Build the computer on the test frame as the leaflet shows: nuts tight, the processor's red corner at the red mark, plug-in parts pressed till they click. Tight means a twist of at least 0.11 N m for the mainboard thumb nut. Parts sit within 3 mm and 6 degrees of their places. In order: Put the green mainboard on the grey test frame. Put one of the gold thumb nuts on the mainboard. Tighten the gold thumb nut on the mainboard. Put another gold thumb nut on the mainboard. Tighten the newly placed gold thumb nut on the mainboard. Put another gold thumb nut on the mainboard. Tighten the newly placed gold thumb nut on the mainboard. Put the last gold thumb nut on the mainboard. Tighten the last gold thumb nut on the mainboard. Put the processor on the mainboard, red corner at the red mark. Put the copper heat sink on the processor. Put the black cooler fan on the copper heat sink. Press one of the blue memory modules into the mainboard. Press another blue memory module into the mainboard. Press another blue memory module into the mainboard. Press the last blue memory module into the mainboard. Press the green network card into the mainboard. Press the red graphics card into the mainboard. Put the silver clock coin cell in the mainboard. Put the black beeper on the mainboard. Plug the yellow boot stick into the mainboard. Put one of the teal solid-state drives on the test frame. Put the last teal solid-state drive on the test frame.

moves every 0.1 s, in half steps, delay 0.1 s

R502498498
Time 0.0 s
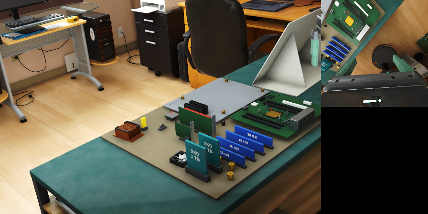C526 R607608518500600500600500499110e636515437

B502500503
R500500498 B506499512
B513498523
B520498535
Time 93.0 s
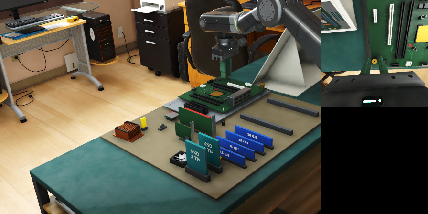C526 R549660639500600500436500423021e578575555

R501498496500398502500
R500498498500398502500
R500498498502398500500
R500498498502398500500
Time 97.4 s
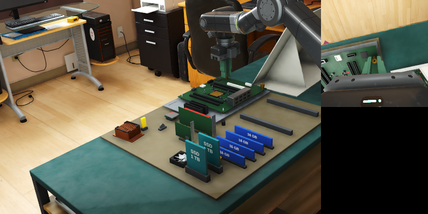C526 R549660639500600500587500549014e578575554

R500498498500608500500
R500498498500608500500
R500498498500608500500
R500498498500608500500
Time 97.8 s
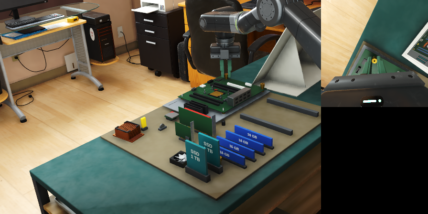C526 R549660639500600500595500469014e578575554

R500498498500606500500
R502498498500606500500
R502498498500608500500
R502498498500608500500
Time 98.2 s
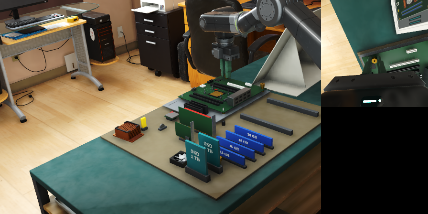C526 R549660639500600500543500410014e578575554

R502498498500608500500
R500498498500608500500
R501498496500600500500
R501498496500562500500
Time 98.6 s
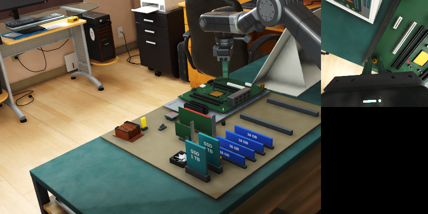C526 R549660639500600500463500407015e578575554

R500498498500522500500
hold
hold
R500498498502500500510
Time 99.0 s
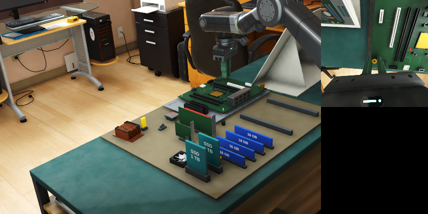C526 R549660639500600500439500421015e578575555

R500498498502500500506
hold
hold
hold
